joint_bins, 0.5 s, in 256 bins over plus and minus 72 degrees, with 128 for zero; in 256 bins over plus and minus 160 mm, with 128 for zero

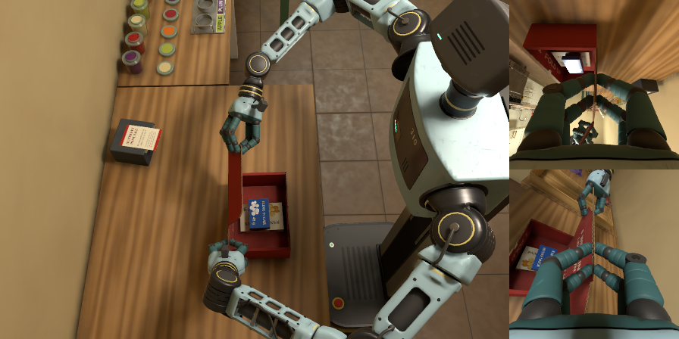R joints 58 65 -79 107 140 -29 -26, 488 -97 1125, 28 88 -38, 82 -1 57, 0, tips 19 -7 128, 19 5 128, -19 5 128, -19 -8 129. L joints 58 48 -70 82 107 -65 -159, 513 141 1041, -2 -64 -77, 100 -2 -1, 0, tips 18 8 128, 19 -5 128, -19 -6 128, -19 7 128. Torso joints 872. Base. Camera 434 512 2184, 1 -46 -89, -100 3 -3

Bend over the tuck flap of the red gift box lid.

64 117 183 130 138 133 50 0 128 128 128 128 128 128 128 128 128 128 128 128 128 128 128 128 128 128 128 0 128 128 128 128 128 128 128 128 128 128 128 128 128 128 128 128
